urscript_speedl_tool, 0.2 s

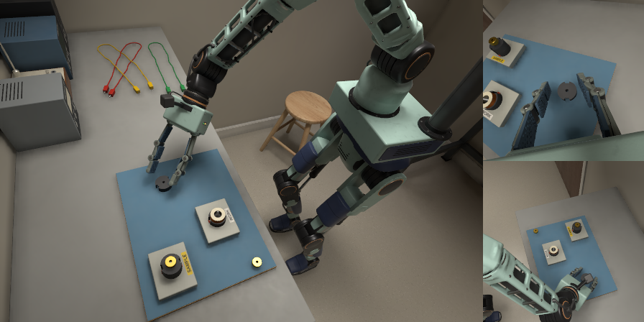R -125 579 433, -34 72 -61, -87 0 49, 56. Camera 645, 9 76 64, 99 -12 0

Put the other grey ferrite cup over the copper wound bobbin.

speedl(in_tool([-0.028, 0.012, 0.031, 0.00, 0.00, -0.02]), a=5)
rq_move(151)
